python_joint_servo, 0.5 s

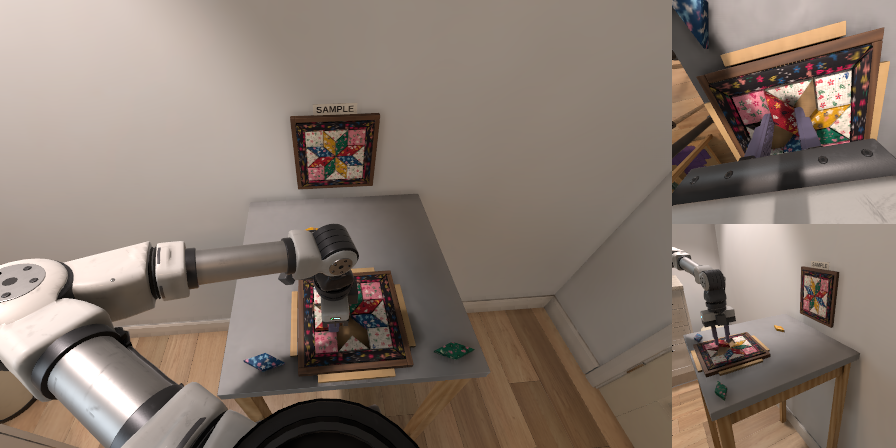R joints -63 94 104 137 98 78 15, 561 -24 39, 0 1 -100, 100 0 0, 31. Torso joints 667. Base. Head -4 46. Camera 251 -6 640, 70 -5 -72, -8 -100 0
arm.servo_j([-1.093, 1.635, 1.812, 2.394, 1.710, 1.369, 0.259])
arm.gripper.move(0.031)
torso.move(0.667)
base.move(0.000, 0.000, 0.000)
head.move(-0.077, 0.799)

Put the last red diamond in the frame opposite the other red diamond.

arm.servo_j([-1.094, 1.627, 1.833, 2.394, 1.730, 1.359, 0.258])
arm.gripper.move(0.026)
